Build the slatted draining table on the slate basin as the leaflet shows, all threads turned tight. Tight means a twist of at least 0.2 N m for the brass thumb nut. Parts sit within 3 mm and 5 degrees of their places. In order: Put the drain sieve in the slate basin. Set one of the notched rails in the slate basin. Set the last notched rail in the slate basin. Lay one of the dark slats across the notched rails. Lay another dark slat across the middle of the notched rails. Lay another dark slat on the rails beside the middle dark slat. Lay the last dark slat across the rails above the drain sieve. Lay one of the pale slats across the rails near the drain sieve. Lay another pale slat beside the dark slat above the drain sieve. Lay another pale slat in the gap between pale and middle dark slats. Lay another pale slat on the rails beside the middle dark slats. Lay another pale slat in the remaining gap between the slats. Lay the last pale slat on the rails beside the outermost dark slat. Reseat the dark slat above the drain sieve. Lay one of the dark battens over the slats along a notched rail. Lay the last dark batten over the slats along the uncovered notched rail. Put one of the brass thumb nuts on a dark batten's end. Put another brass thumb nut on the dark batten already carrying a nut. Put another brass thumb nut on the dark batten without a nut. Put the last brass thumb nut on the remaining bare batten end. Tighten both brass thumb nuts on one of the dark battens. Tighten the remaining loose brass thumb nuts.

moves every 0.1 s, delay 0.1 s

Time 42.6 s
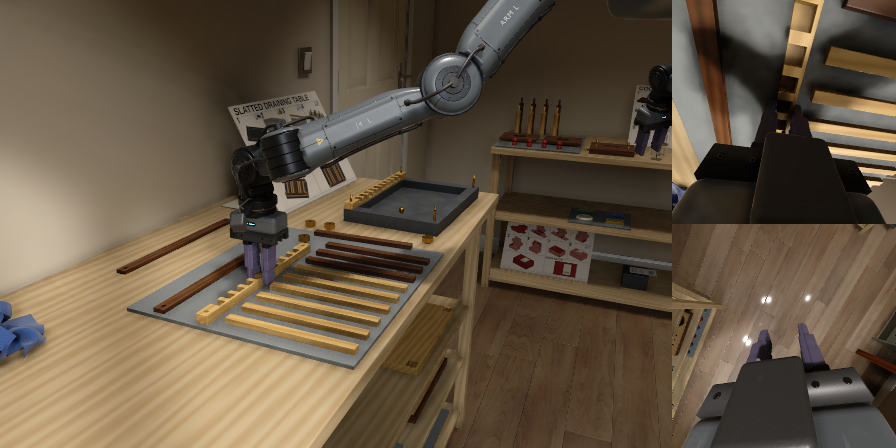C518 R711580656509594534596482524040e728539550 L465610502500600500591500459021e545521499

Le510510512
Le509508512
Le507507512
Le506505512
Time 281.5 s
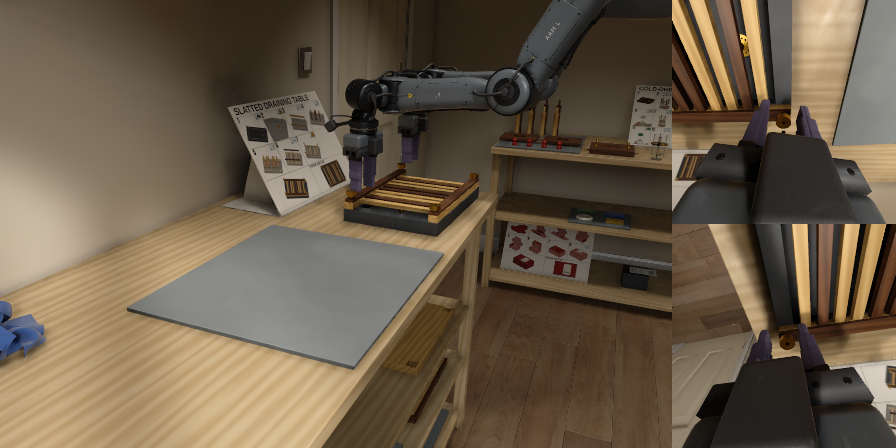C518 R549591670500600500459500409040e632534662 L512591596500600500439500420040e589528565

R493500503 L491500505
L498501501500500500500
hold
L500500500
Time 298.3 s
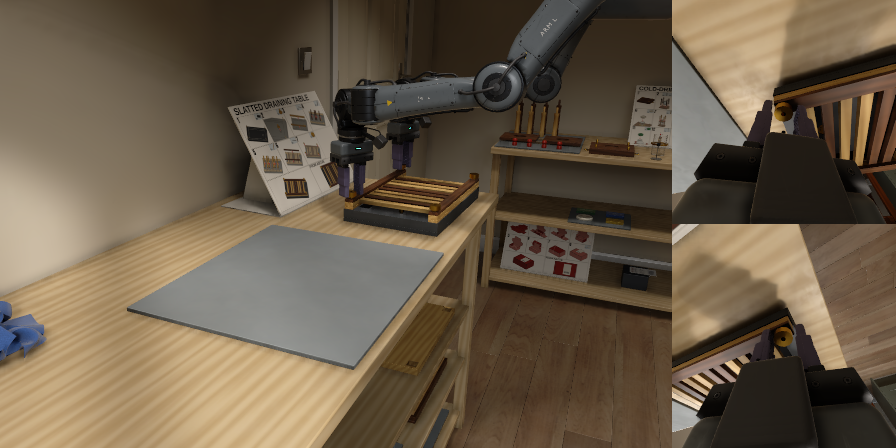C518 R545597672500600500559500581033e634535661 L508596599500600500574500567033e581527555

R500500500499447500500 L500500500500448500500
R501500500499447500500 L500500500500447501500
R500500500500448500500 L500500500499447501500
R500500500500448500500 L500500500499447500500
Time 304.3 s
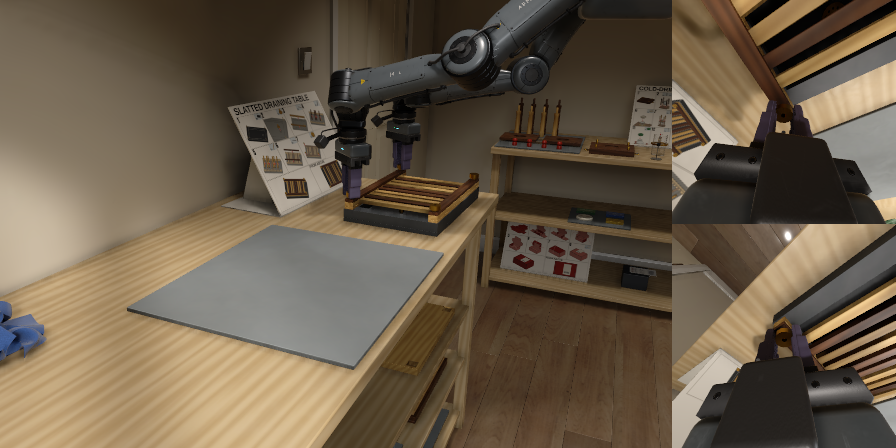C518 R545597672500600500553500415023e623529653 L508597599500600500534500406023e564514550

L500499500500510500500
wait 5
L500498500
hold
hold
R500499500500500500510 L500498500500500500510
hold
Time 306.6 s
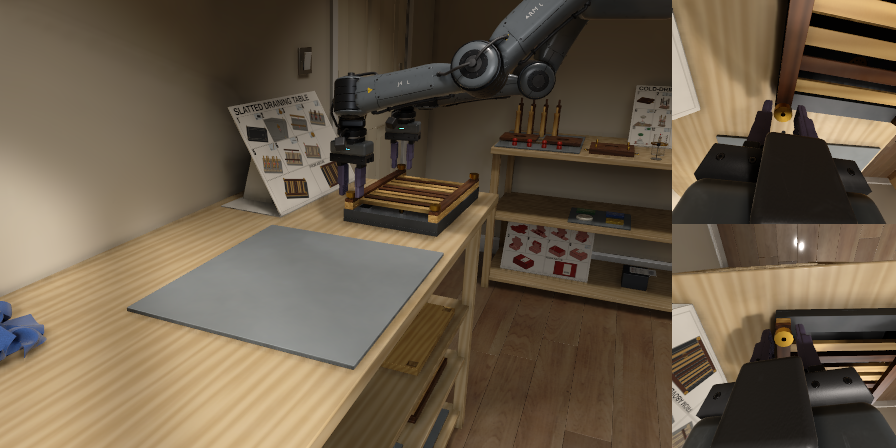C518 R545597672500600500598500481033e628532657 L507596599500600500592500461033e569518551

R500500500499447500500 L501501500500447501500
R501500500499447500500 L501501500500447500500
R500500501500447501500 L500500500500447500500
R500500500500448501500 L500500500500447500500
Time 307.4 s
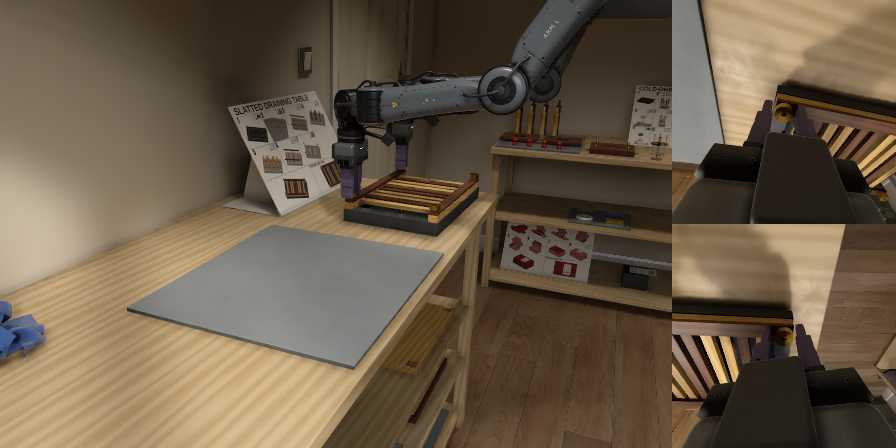C518 R545597672500600500512500599033e634535662 L507597599500600500533500595033e584528556

R500500500500447500500 L501500500500447500500
R500500500500447500500 L500499500500447501500
R500500500500447500500 L500500501500447501500
R500500500499448500500 L500501500499448500500
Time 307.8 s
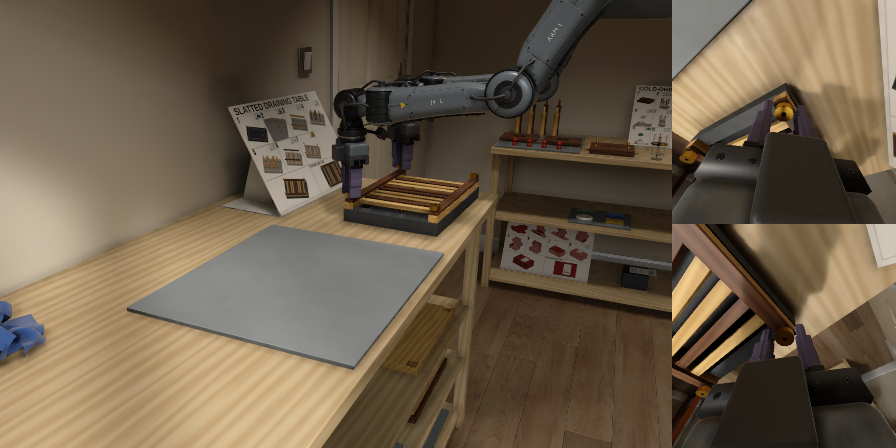C518 R545597672500600500436500576033e634534664 L508597599500600500453500588033e588530559

R500500500499448500500 L499500500499448500500
R499500500500447500500 L499499500500447501500
R499500500500447500500 L500500500500447501500
R500500500499447500500 L501501500500447500500
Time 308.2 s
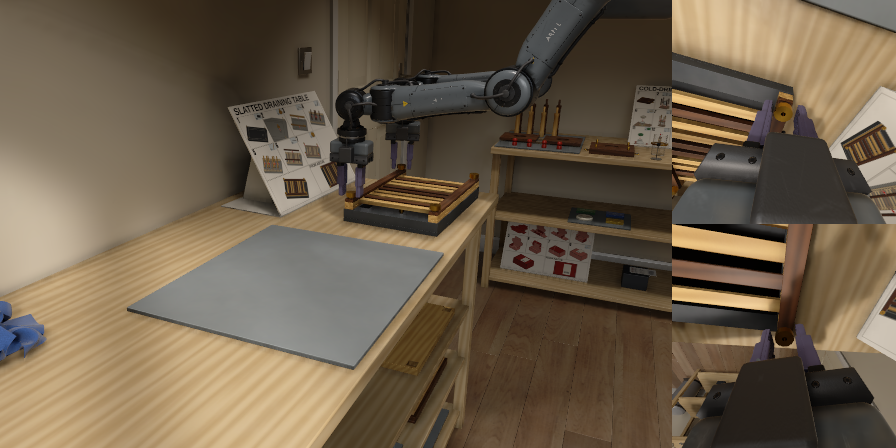C518 R545597672500600500400500506033e631533667 L507597599500600500403500526033e589529562

R500499500499447500500 L500500500500447500500
R500500500500448500500 L499499500500448500500
R500500500500450500500 L499500500499450500500e495493511
R500500501499455500500 L500500500499455500500
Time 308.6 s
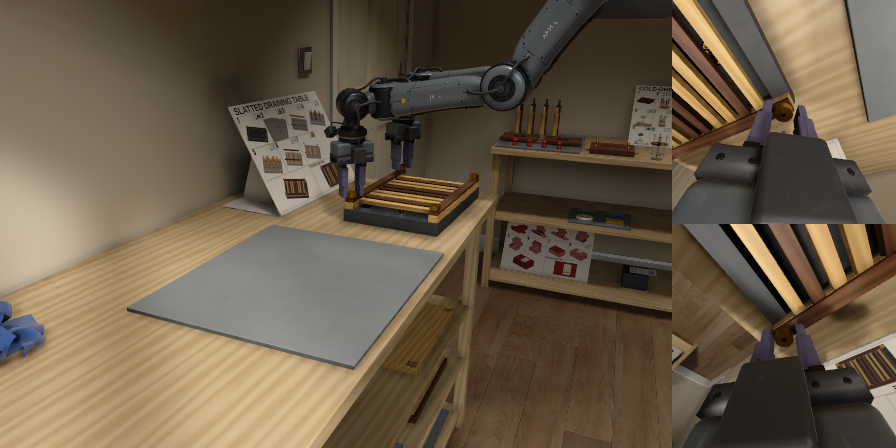C518 R545597672500600500427500431033e625530673 L507597599500600501415500448033e588527568

R500500500499466500500 L501500500500466500500
R500500500500483500500e497498503 L500500500500483500500
L500500499
hold
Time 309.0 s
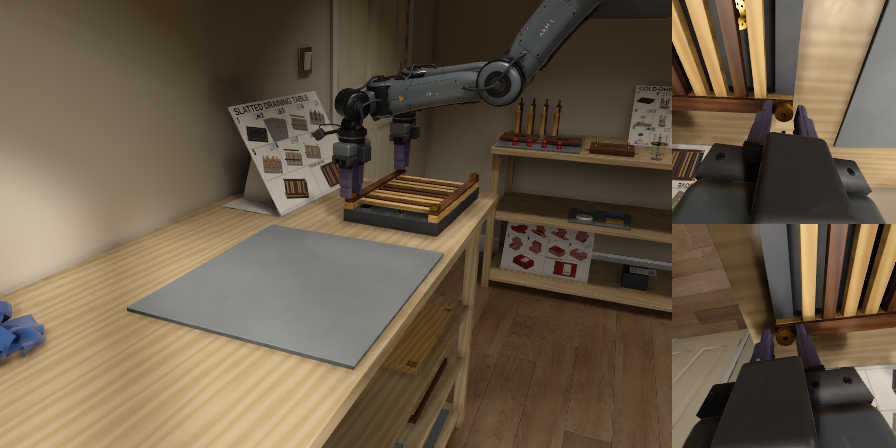C518 R545597672500600500461500408033e622527678 L507597599500600500443500418033e586525571

hold
hold
hold
L500501500
hold
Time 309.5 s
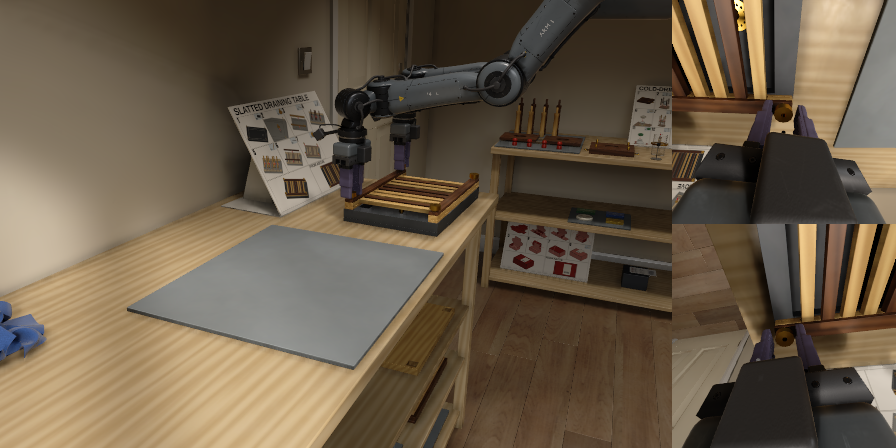C518 R545597672500600500461500408033e622527677 L508597599500600500442500418033e586525571

hold
R500500500500500500467 L499500500500500500467
hold
hold
hold
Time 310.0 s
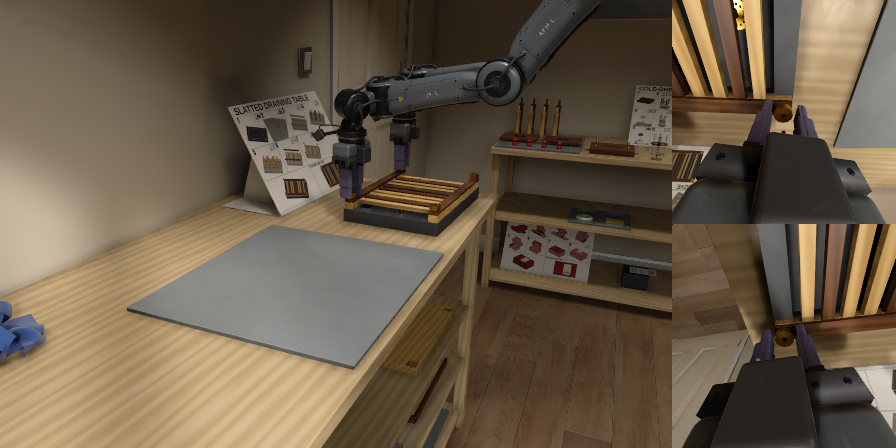C518 R545597672500600500461500408032e622527677 L507597599500600500442500418033e586525571

hold
L500500500
R500500500500501500500
R500500500500512500500 L500500500500512500500
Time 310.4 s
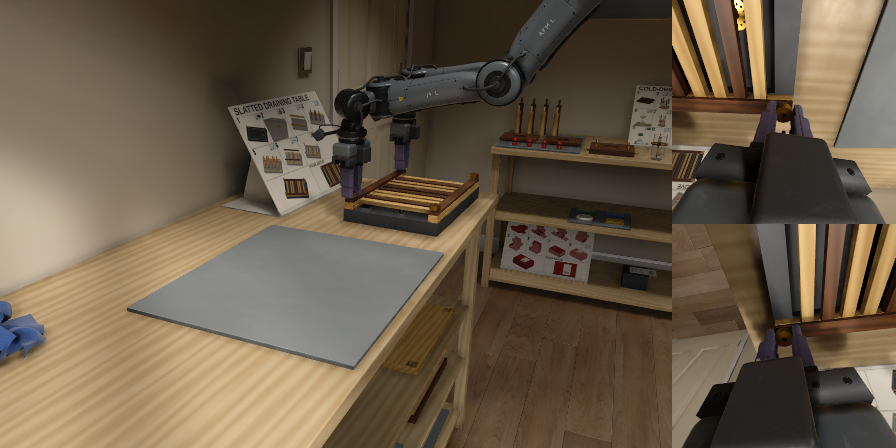C518 R545597672500600500461500408023e622527677 L507597599500600500442500418023e586525572

R500500500500527500500 L500500500500527500500
R500500500500540500500 L500500500500540500500
R500500500500548500500 L500500500500548500500
R500500500500552500500 L500500500500552500500
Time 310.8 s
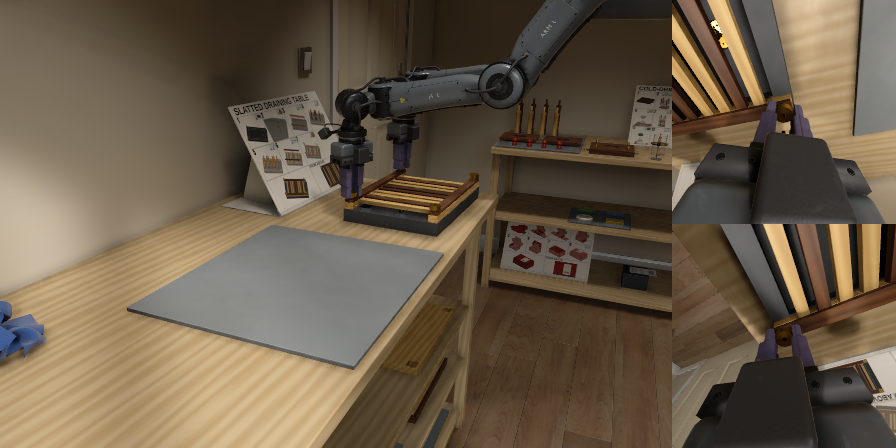C518 R545597672500600500430500429023e625529674 L507597599500600500417500445023e587527568

R500500500500554500500 L500500500500554500500
R500500500500554500500 L500500500500554500500
R500500500500554500500 L500500500500554500500
R500500500500554500500 L500500500500554500500
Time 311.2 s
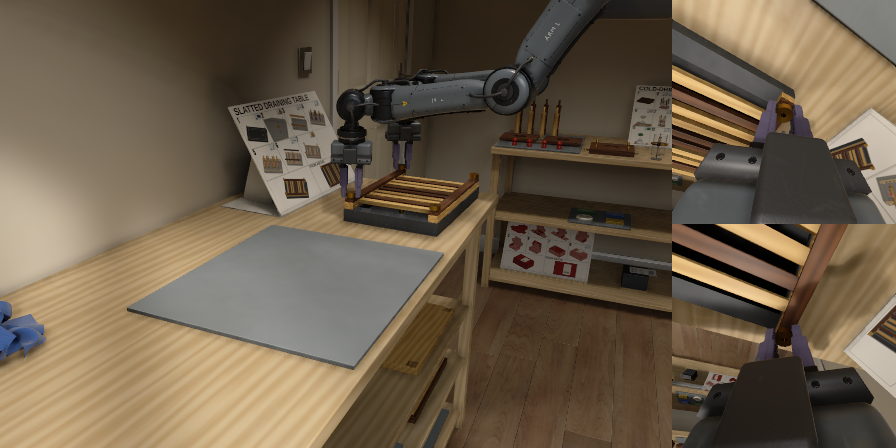C518 R545597672500600500400500501023e630532668 L507597599500600500402500522023e588529563

R501500500500553500500 L500500500500553500500
R501500500500553500500 L500500500500553500500
R501500500500554500500 L500500500500554500500
R501500500500554500500 L500500500500554500500
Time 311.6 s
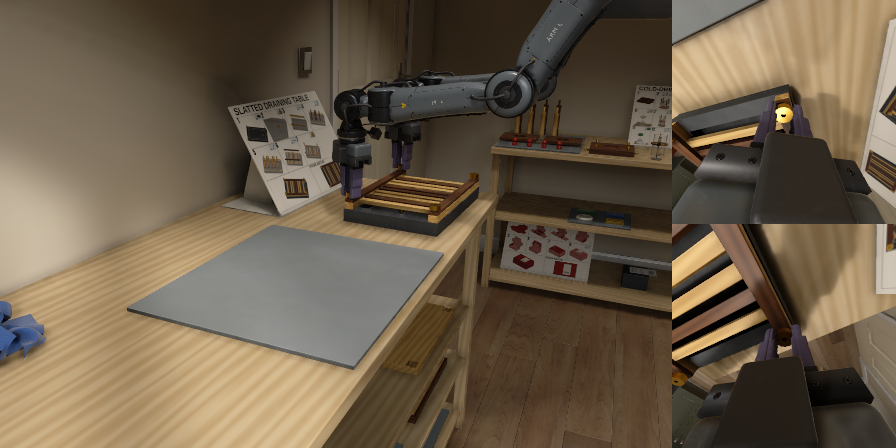C518 R545597672500600500432500574023e633534664 L507597599500600500449500586023e588530560

R501500500500553500500 L500499500500553500500
R501500500500553500500 L500499500500553500500e488495493
R501499500500554500500 L500499500500554500500
R501499500500554500500 L500499500500554500500
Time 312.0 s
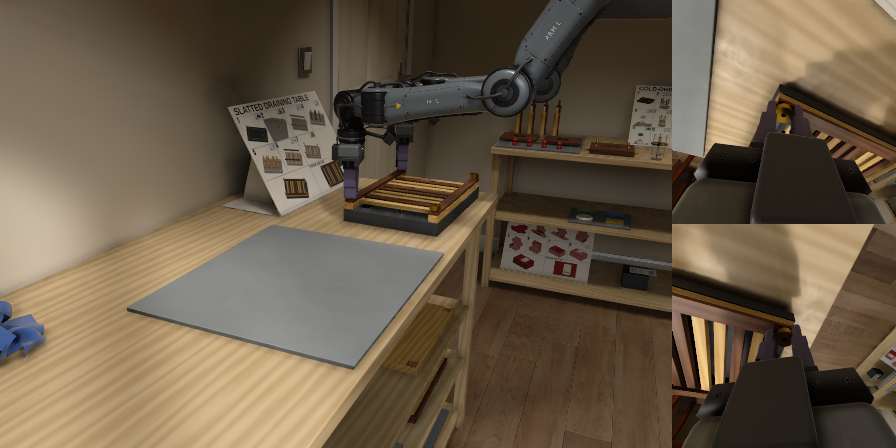C518 R544597672500600500507500600023e634535662 L507597599500600500528500596023e585529557

R501499500500554500500 L500499500500553500500
R501499500500554500500 L500499500500553500500
R501499500500554500500 L500499500500554500500
R501499500500553500500 L500499500500554500500
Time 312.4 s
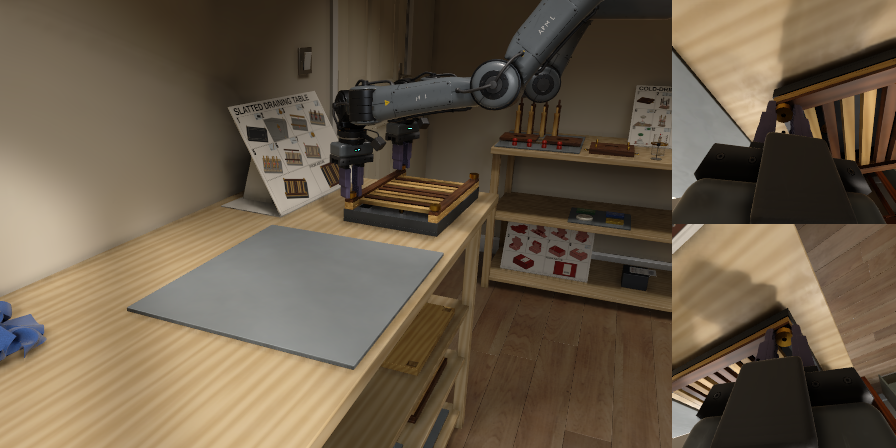C518 R545597672500600500578500562023e633535660 L507597599500600500589500545023e578525554

R500499500500553500500 L500499500500553500500
R500499500500554500500 L500499500500553500500
R500499500500554500500 L500499500500554500500
R500499500500553500500 L500499500500554500500
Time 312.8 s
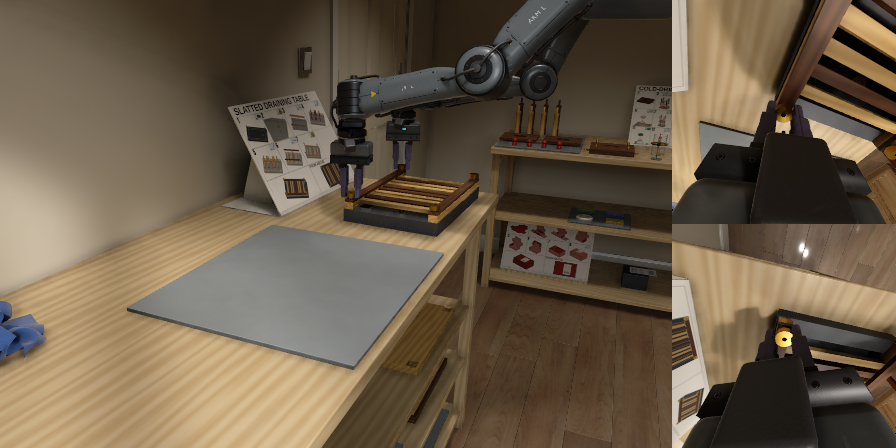C518 R545597672500600500599500485023e630533658 L507597599500600500594500466023e570519551

R500499500500553500500 L500499500500553500500
R500499500500549500500 L500499500500548500500
R500499500500541500500 L500499500500541500500
R500499500500526500500e494496496 L500499500500526500500
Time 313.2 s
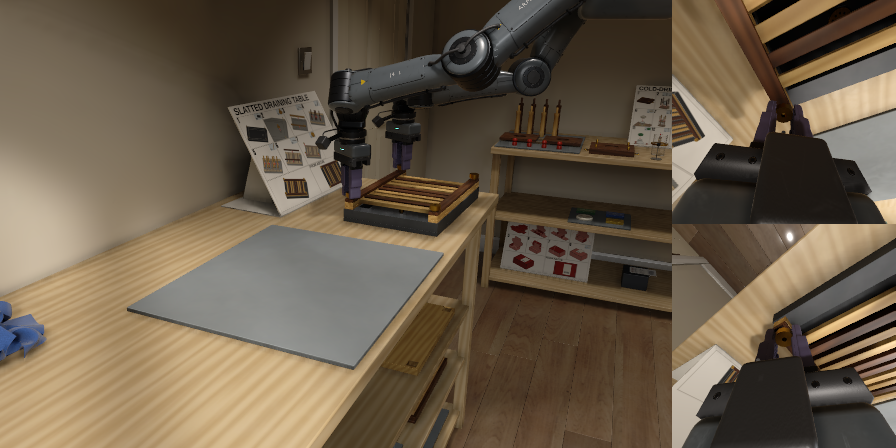C518 R545597672500600500559500419023e623530654 L507597599500600500541500409023e564514550

R500499500500510500500
hold
L500499500500500500500
R500499500500499500510 L500499500500500500510
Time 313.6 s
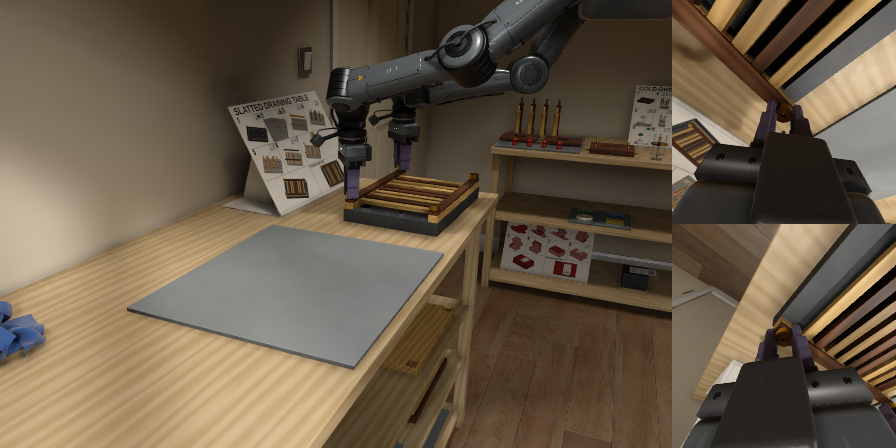C518 R545597672500600500538500408023e622529652 L507597599500600500519500402023e562512549

hold
hold
hold
hold
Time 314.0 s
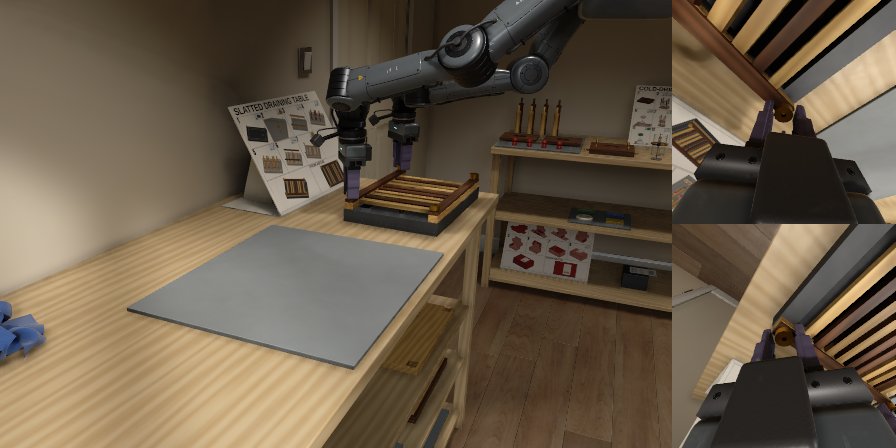C518 R545597672500600500539500408033e622529652 L507597599500600500519500402033e562512549

hold
L500500500500499500500
R500500500500488500500 L500500500500488500500
R500500500500473500500 L500500500500474500500
R501501500500460500500 L501500500500460500500
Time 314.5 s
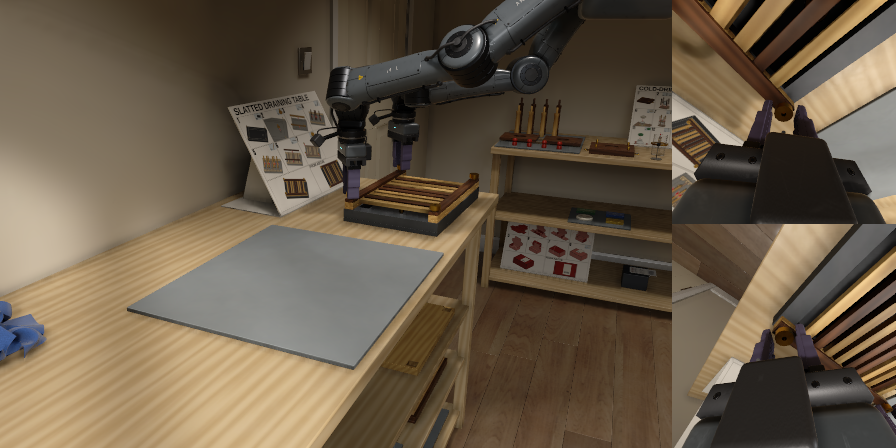C518 R544597672500600500546500411033e623529653 L507597599500600500527500404033e563512549

R501500500499451500500 L501500501500451500500e514513503
R500500500499448500500 L501501501500448500500
R500500500500447500500 L500501500500447500500
R499500500500447501500 L499500499499447500500
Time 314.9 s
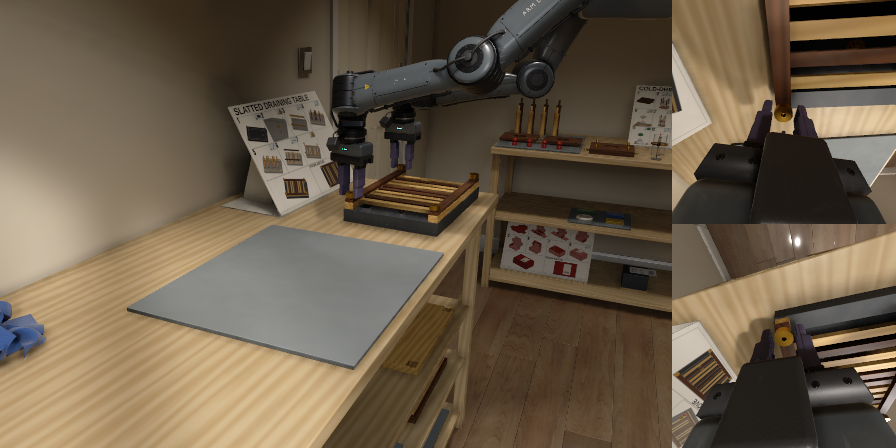C518 R545597672501600500592499462033e628532657 L508597599500600500582500443033e568517551

R500500500499448501500 L500500500499447500500
R501500500499448500500 L501500501500447501500
R500500500500447500500 L500501500500447501500
R500500500500447500500 L499501499500447500500
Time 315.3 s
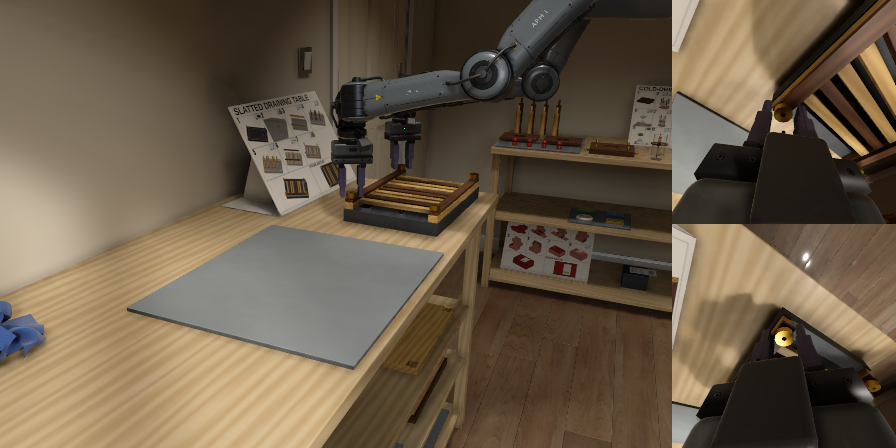C518 R545597672500600500591500541033e632534660 L508597599500600500598500521033e575523553

R500500500499447500500 L500500500500447500500
R500500500499447501500 L500500500500447500500
R500500500500447501500 L500500500500448501500
R500500500500447500500 L500500500499448501500
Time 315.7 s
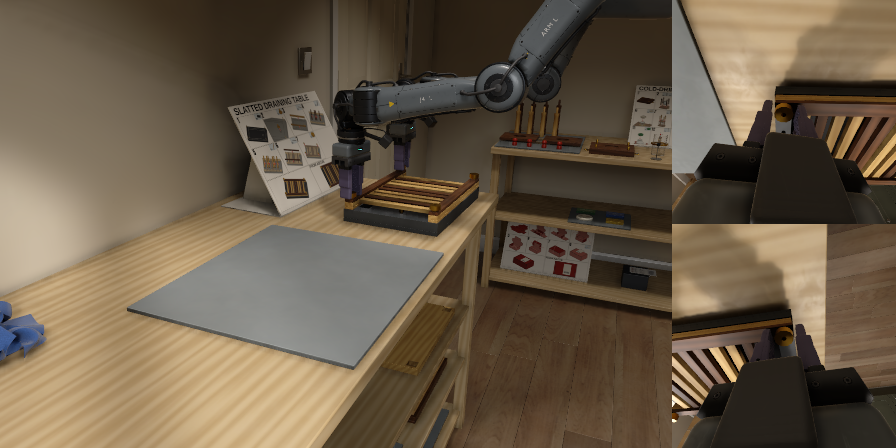C518 R545597672500600500532500595033e634535662 L507597599501600500551499586033e582527556

R499500500500448500500 L500500501499447500500
R499500501500448500500 L500500501500447500500
R500500500499447500500 L500499500500448501500
R500500500499447500500 L500500500500447501500
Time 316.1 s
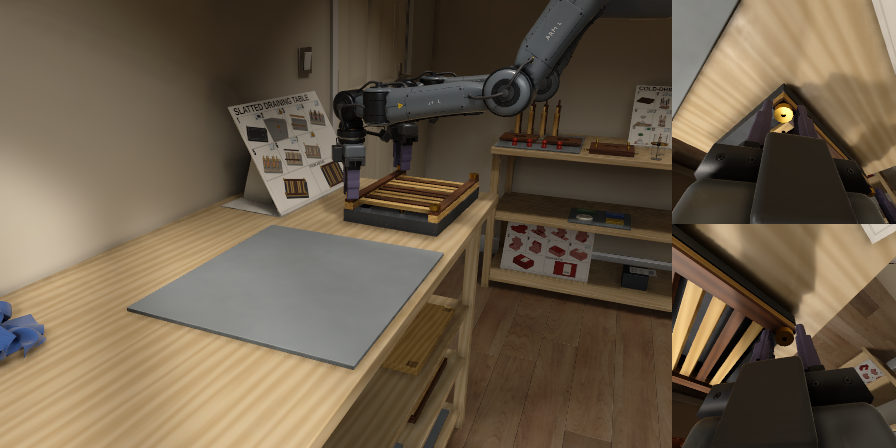C518 R545597672500600500453500588033e634534664 L507597599500600500472500596033e587529558

R500500500500447500500 L500500500500447500500
R500499500500447500500 L500500500500448500500
R500499500500447500500 L499500500499447500500
R500500500499448500500 L499500500499447500500
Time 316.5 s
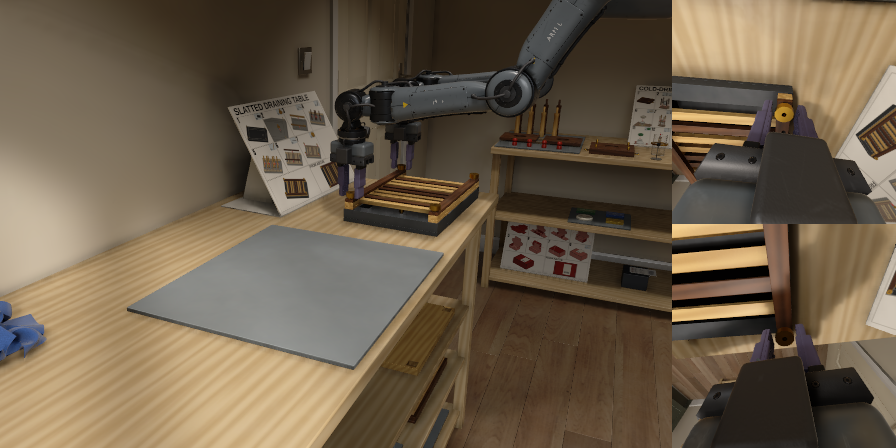C518 R545597672500600500403500526033e631533667 L508597599500600501411500545033e589529562

R499500500499448500500 L500500500500447501500
R500500500500447500500 L500500500500447501500e498496510
R500500500500447500500 L500500500499448500500
R500500500500452500500 L499500500499453500500
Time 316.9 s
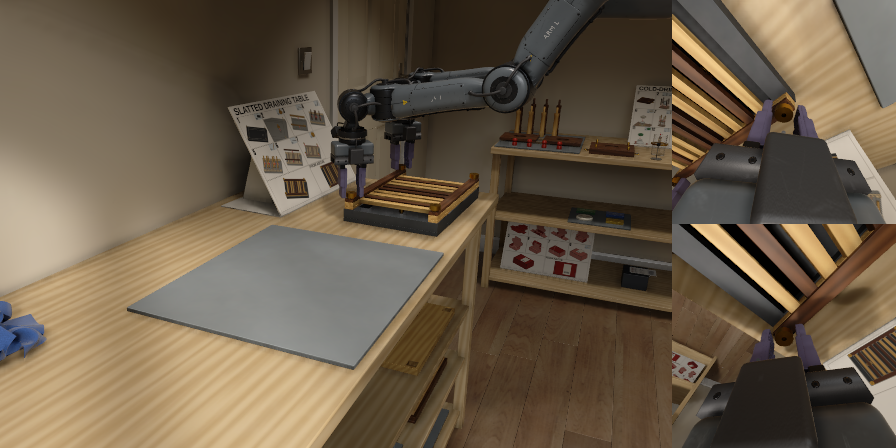C518 R545597672500600500415500447033e626530673 L508597599500600500406500465033e588528566

R500500501499459500500 L500500500500459500500
R500500500499475499500 L501500500500474500500
R500500500500491500500
hold
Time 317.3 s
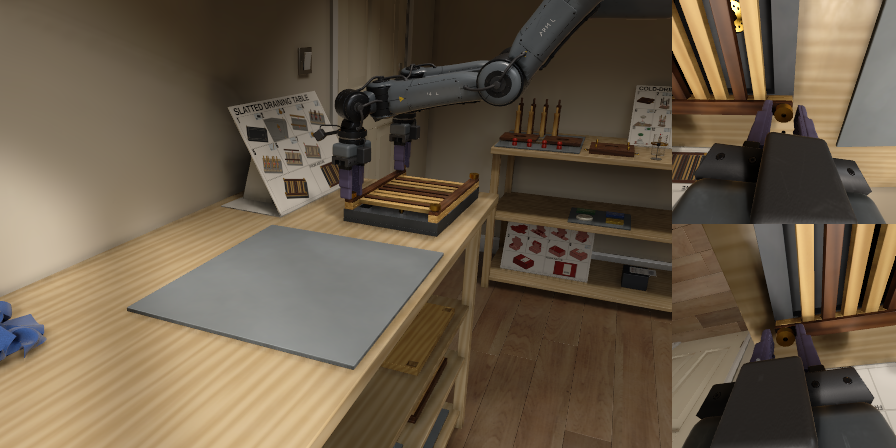C518 R545597673500600500460500409033e621526679 L508597599500600500442500419033e586525572

L500500500500500500500
R500500500 L500500500
R500500500500500500467 L500500500500500500467
hold
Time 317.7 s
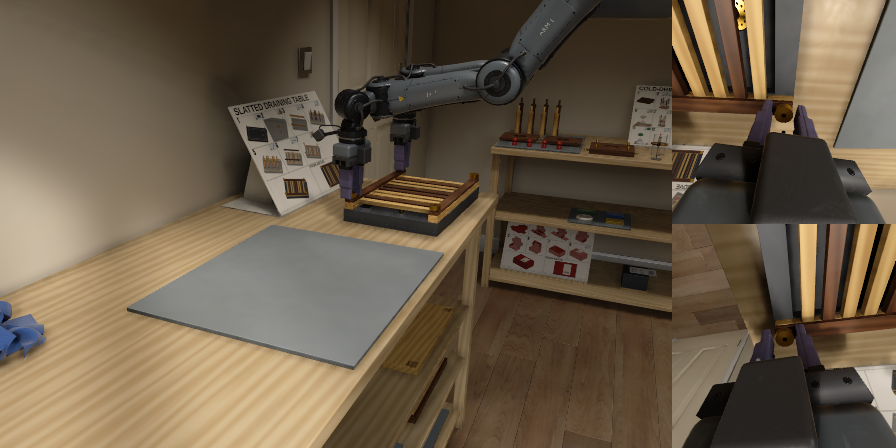C518 R545597672500600500461500408033e622526680 L507597599500600500443500418033e586524572

L500500500
hold
hold
hold
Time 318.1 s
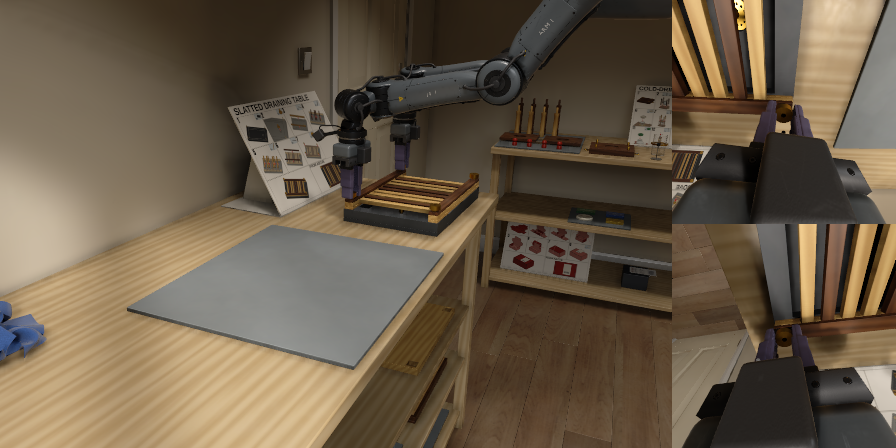C518 R545597672500600500461500408024e622526679 L507597599500600500443500418023e586524572

R500500500500501500500 L500500500500501500500
R499500500500512500500e504506489 L500500500500513500500
R500500500500527500500 L500500500500527500500
R500500500500541500500 L500500500500540500500
R500500500500549500500 L500500500500549500500
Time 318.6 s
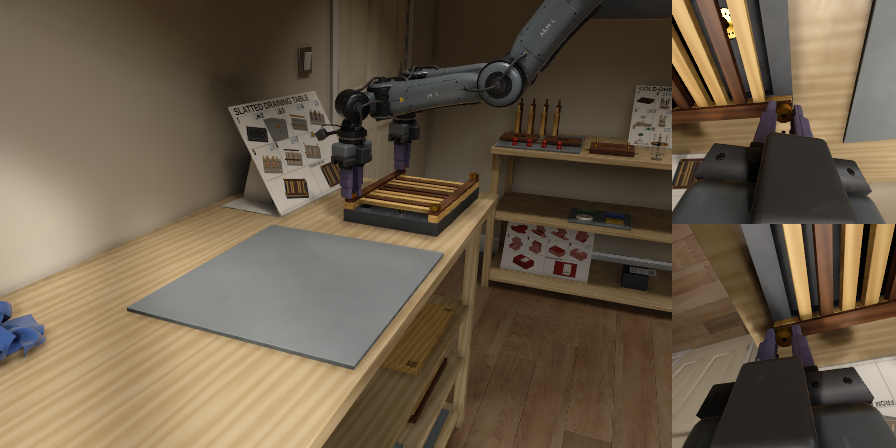C518 R545597672500600500444500417023e624528676 L507597599500600500428500431023e587526570

R500500500500553500500 L500500500500553500500
R500500501500554500500 L500500500500554500500
R500500501499554500500 L500500500500554500500
R500500501499555500500 L500499500500554500500
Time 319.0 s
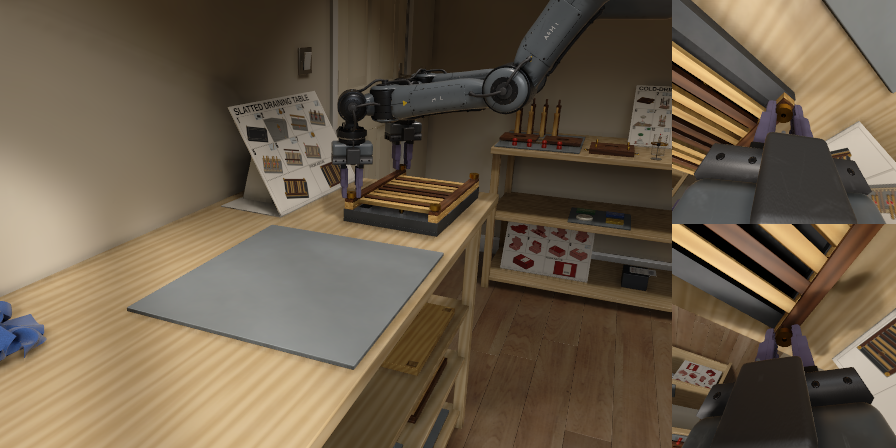C518 R545597672500600500402500481023e628532669 L507597599500600500400500502023e588528564

R500500501500554499500 L500499500500554500500
R501500501500553499500 L500499500500554500500
R501500501500554500500 L500499500500554500500
R501500501500554500500 L500499500500554500500
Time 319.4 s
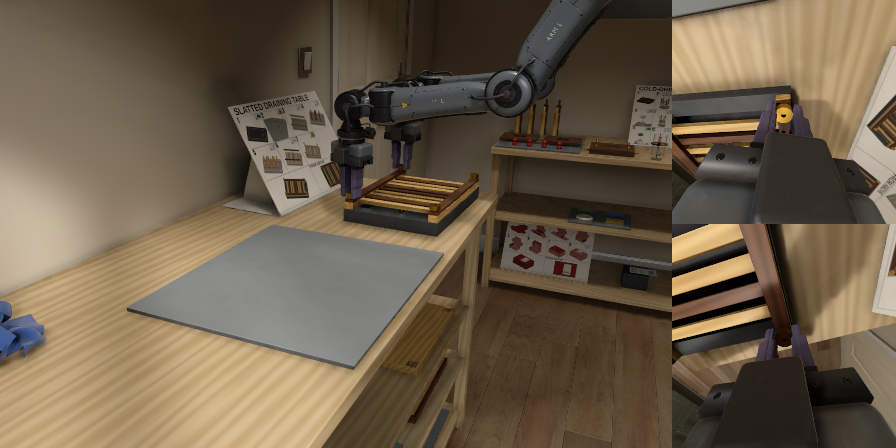C518 R544597672500600500419500559023e632534665 L507597599500600500433500575023e588530560

R501500501500553500500 L500499500500554500500
R501500500500553500500 L500499500500553500500e490496492
R501500500500553500500 L500499500500554500500
R501500500499553500500 L500499500500554500500
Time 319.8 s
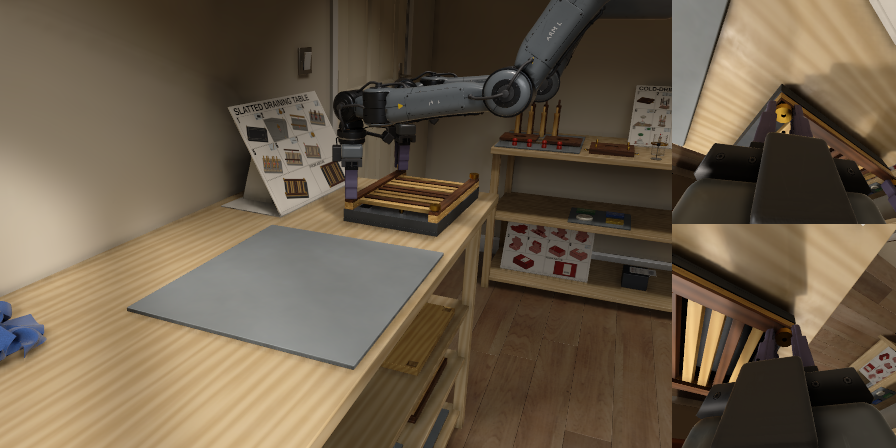C518 R544597672500600500489500599023e634535663 L507597599500600500509500600023e586529557

R501500500499553500500 L500499500500554500500
R501500500500553500500 L500499500500554500500
R501500500500554500500 L500499500500554500500
R501500500499554500500 L500499500500554500500
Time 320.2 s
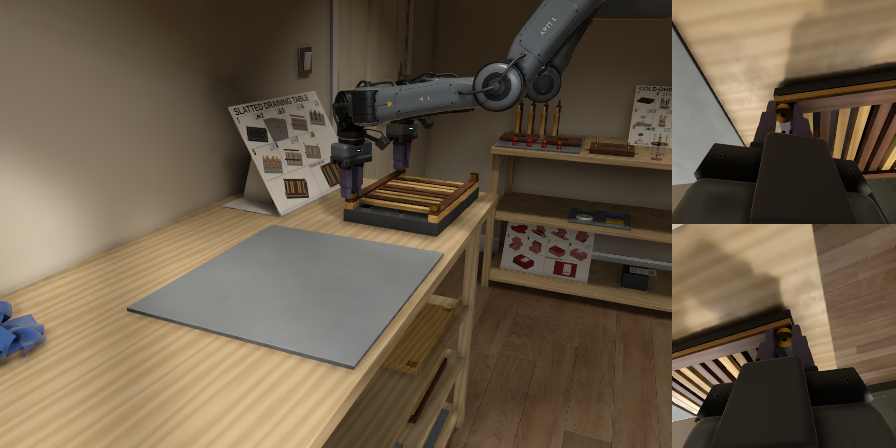C518 R544597672500600500565500576023e634535661 L507597599500600500579500561023e580526555

R501500499499555500500 L500499500500555500500
R500500500500555499500 L500499500500556500500
R500500500500550499500 L500499500500551500500
R500500500500542500500 L500499500500543500500
